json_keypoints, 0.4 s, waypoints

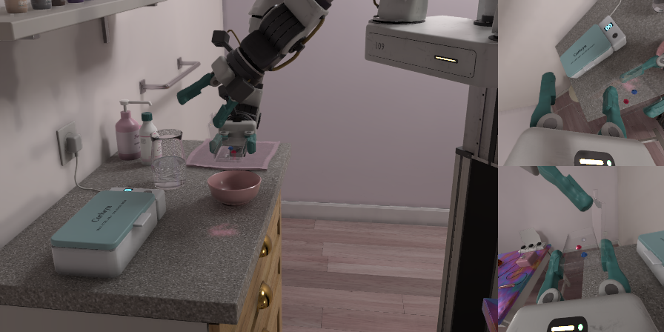R 561 -21 177, 51 86 0, 86 -51 0, 53. L 627 6 263, 63 -38 -68, -77 -14 -63, 72. Camera 956 889 510, -40 -85 -35, -90 43 -3
{"right": {"points": [498.8, -124.0, 176.8, 529.2, -2.3, 177.0, 592.0, -40.0, 177.0]}, "left": {"points": [552.1, 50.7, 345.1, 592.0, -1.0, 234.4, 662.6, 12.1, 291.9]}}

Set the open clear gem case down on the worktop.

{"right": {"points": [498.7, -124.6, 176.9, 533.2, -5.3, 177.1, 587.8, -38.1, 177.1]}, "left": {"points": [539.5, 65.7, 329.0, 584.4, -2.4, 229.6, 653.2, 36.7, 276.5]}}
